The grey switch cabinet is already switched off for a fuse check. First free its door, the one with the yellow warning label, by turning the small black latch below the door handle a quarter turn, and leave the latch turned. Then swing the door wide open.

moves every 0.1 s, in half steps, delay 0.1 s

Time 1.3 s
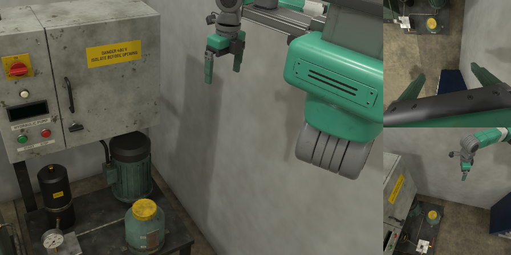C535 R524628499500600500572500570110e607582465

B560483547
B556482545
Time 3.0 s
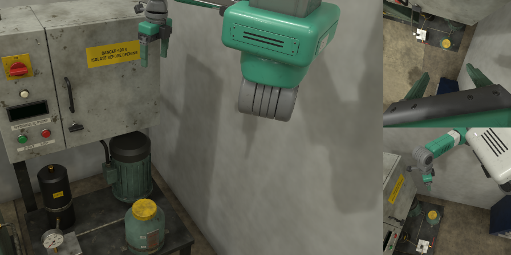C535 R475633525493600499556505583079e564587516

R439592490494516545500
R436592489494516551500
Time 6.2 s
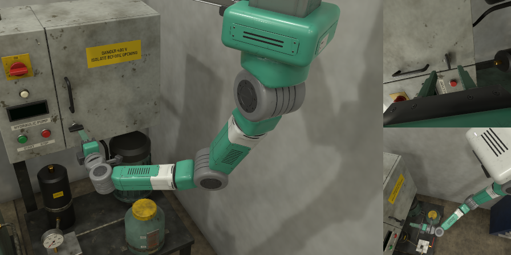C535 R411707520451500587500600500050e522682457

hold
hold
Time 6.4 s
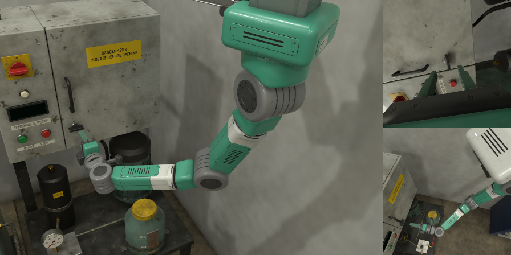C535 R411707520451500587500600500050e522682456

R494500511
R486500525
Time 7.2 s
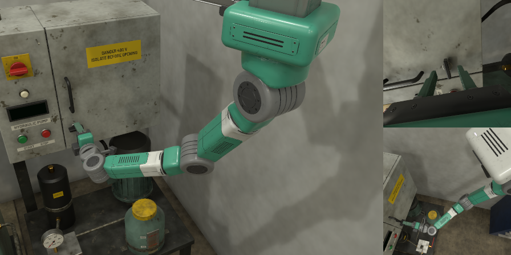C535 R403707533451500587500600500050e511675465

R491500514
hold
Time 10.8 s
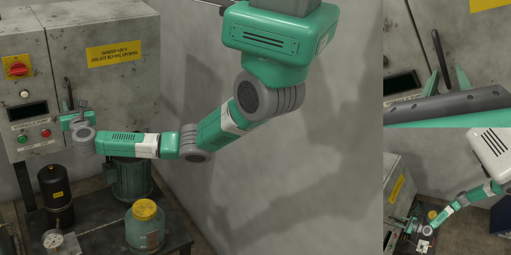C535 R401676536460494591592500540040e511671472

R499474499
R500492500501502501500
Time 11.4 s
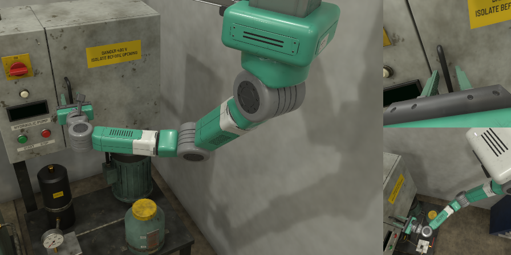C535 R401671535462492592592500538040e510670472

hold
hold
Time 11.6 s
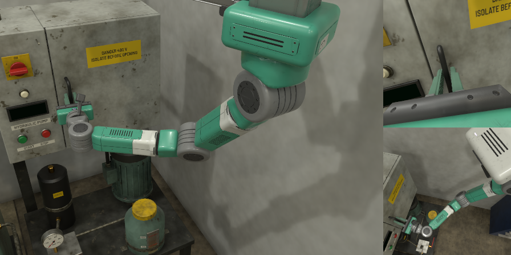C535 R401671535462492592592500538011e510670472

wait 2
R501500499
R506500492
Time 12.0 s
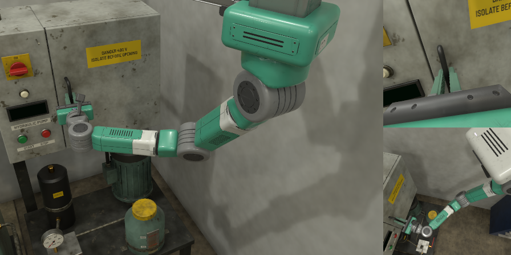C535 R401671535462492592592500538012e510670472

R511500483500498500500
R524502468
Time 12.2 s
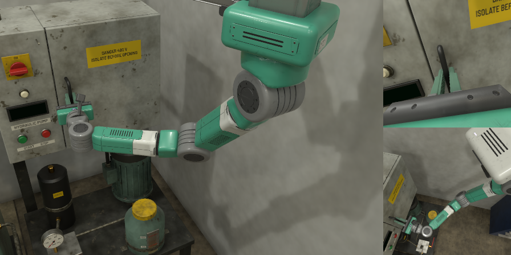C535 R402671535462492592592500538012e510671472

R537502452497496500500
R549502444496496499500e558542465
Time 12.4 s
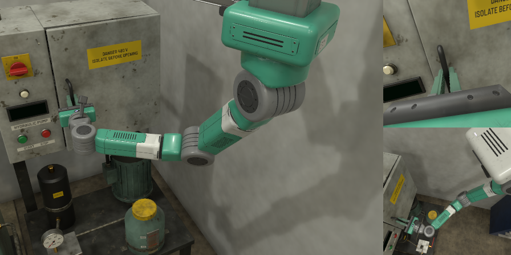C535 R403671532461492592592500539012e513673470

R557504438493494499500e567546451
R571506433492494497500e576552423
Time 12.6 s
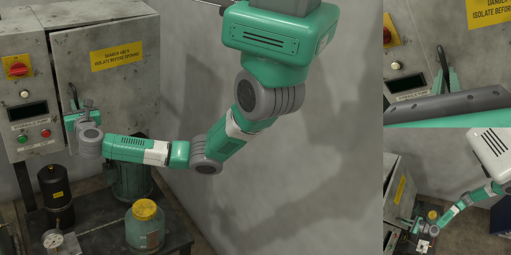C535 R410671525458494591591500542012e519677467

R581506431490494496500e580554388
R583508439490492496500
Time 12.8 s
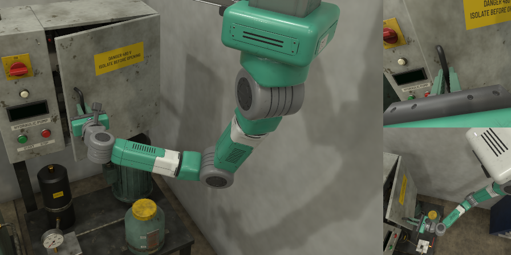C535 R417672517455497589589500545012e527683459

R577504447493492499500
R577502453494490500500e529506290
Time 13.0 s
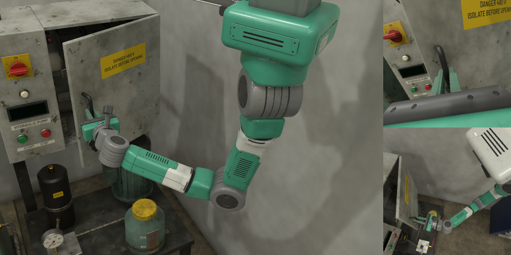C535 R426672511451500587587500549012e535688443

R587504451494482500500e541484311
R598506451496476499500e571474361
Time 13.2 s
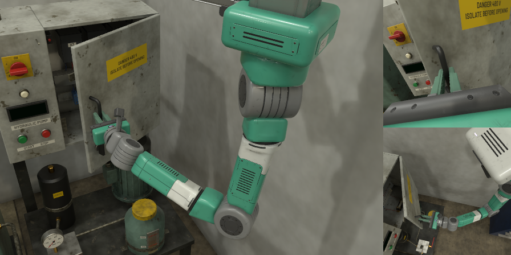C535 R433672506447501585585500553012e538689420

R602506459497476500500
R596506467497476500500
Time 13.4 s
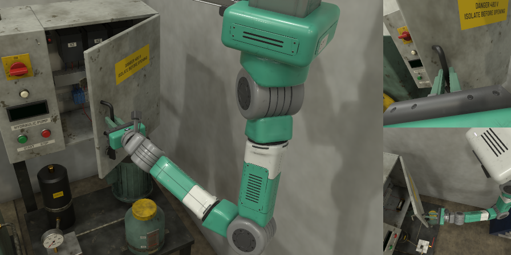C535 R444672501438502579579500562012e545687405

R595506474497474500500
R592508480497474500500
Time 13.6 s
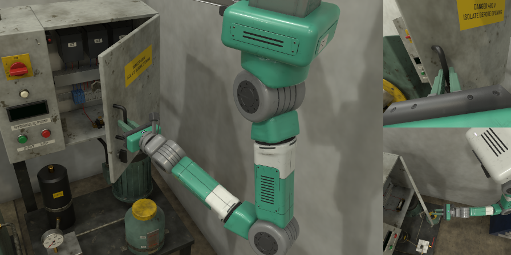C535 R454672498431502572572500569012e558685401

R588508487497476500500
R582508492499478499500
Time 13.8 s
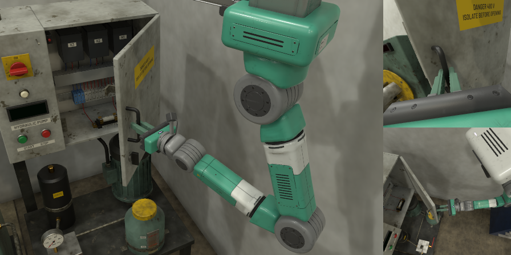C535 R462671496425501566566500575012e575682405

R582508495499478499500
R593508501499474499500
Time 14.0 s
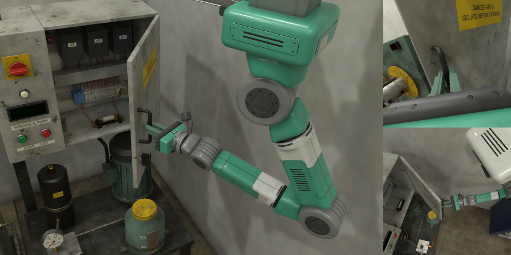C535 R473671495418501558558500582012e591676412

R602508507499470499500
R607508515499470499500
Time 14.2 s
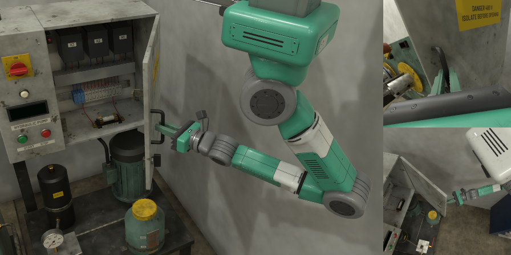C535 R480671495414501551551500586012e606667420

R604508521499470499500e572406528
R602508529497470497500e544434510
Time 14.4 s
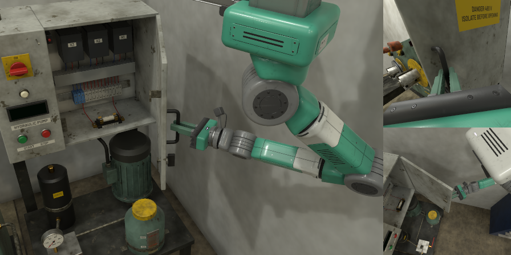C535 R495671496407500537537500593012e618654427

R599508535497472497500e524462504
R593506540499474499500e508488506
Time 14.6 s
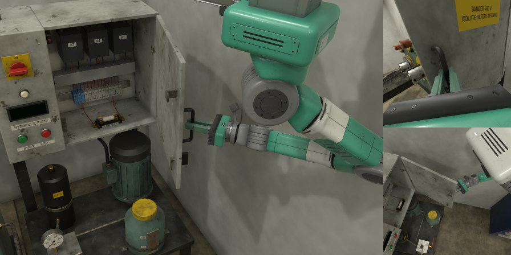C535 R506671499403501525525500597012e623646428

R583506542499476499500e494510508
R569506539499480499500e486524511
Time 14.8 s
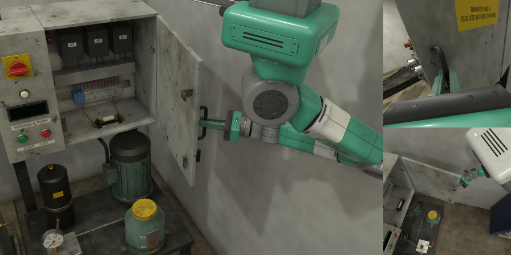C535 R516671504401501515515499599012e624644429

R553506534499484499500e480532514
R538506527499488499500e480530511
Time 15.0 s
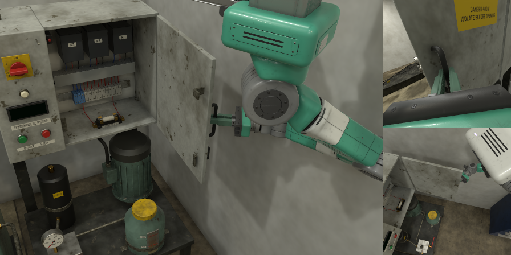C535 R523671507400501507507499600012e623646430

R528506520499492499500e483526508
hold
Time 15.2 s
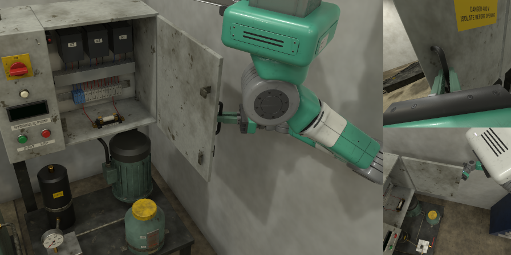C535 R527671510400502502502499600012e621649432

hold
R499506501
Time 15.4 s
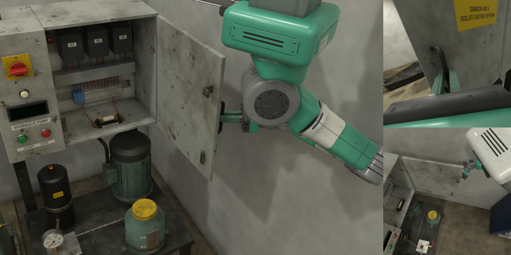C535 R528671511400502501501499600012e620650433

hold
R503506503500502500540
R506506503500506500540e493510484
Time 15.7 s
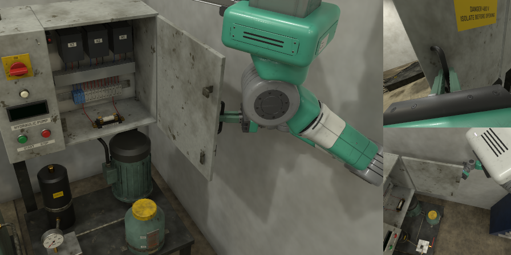C535 R528671511400502501501499600012e620650433

R513506502497510500540e489518469
R525504500497516500540e484522449
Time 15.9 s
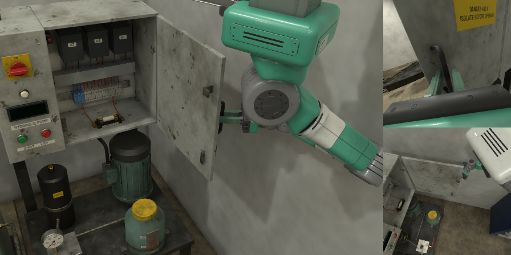C535 R528672511400502502502499600023e620651432

R538502499500522500540e477526428
R550500493500528500537e464530406
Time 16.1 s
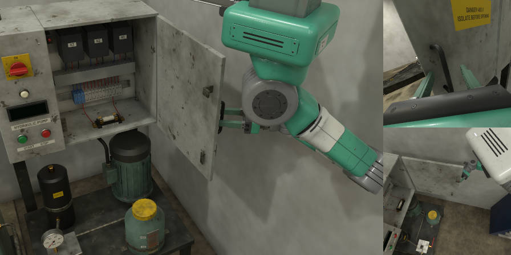C535 R531672511400502508508500600073e618653426

R561500488500534500500e450534392
R564500479500536500500e442528389
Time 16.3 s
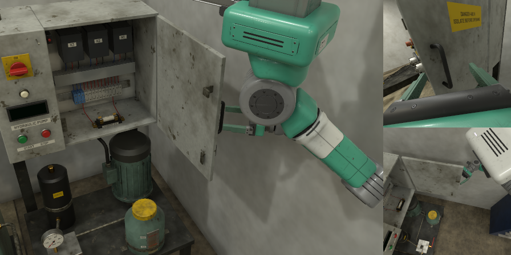C535 R536672510402502518518500598110e614657417

R564500474500534500500e446514396
R563502469500530500500e447506409
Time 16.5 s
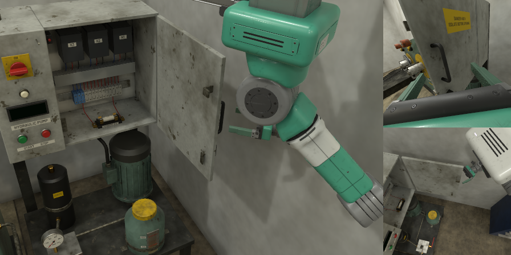C535 R543672508405502531531500595110e608660405

R557502469500526500500e443508422
R540500475499520501500
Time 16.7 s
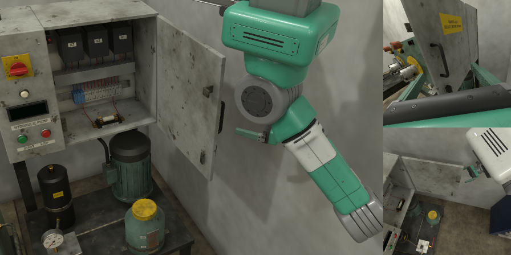C535 R548672506408502540540500592110e603660394

R526500483500514500500
R513500493
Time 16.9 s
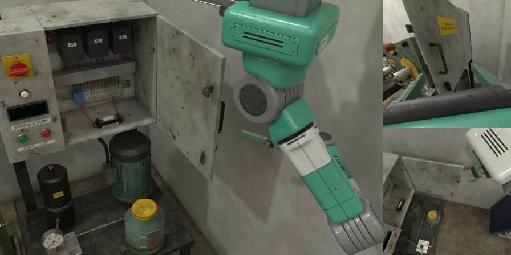C535 R554672503412502548548500588110e597661388

hold
R501500501
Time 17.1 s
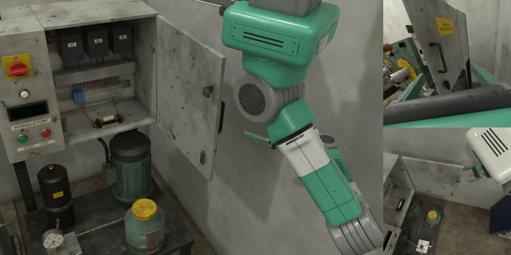C535 R556672501415502552552500585110e596660385

hold
hold
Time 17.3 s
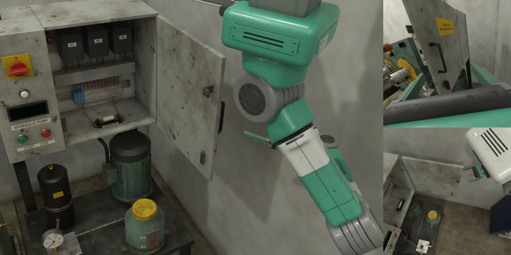C535 R556672501414502552552500586110e596660386

hold
hold
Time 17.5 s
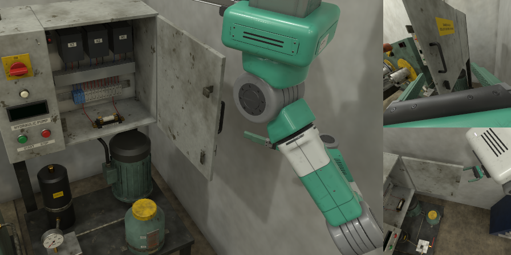C535 R556672501414502552552500586110e596660386

hold
hold
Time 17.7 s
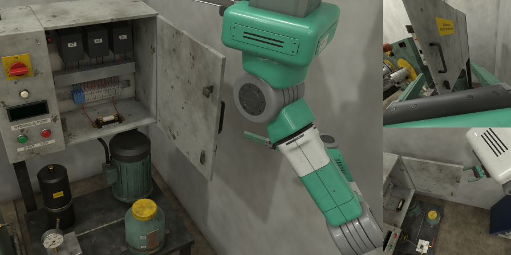C535 R556672501414502552552500586110e596660386

hold
hold
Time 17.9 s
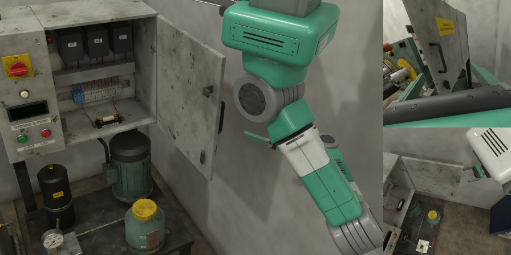C535 R556672501414502552552500586110e596660386

done
